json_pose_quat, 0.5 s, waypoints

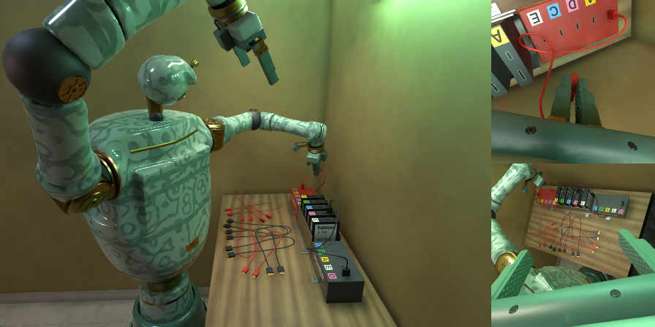R 367 21 690, 11 62 -78, 80 -52 -29, 110. L 368 607 241, 0 33 -94, 1 94 33, 8. Base. Camera 645 -542 700, -46 82 -34, 88 48 -2
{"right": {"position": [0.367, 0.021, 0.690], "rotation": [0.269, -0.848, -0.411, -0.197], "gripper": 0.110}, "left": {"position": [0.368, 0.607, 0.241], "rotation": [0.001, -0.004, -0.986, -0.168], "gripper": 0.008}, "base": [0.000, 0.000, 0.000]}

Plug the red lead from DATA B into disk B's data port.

{"left": {"position": [0.369, 0.497, 0.255], "rotation": [-0.216, 0.186, -0.955, -0.086], "gripper": 0.000}}
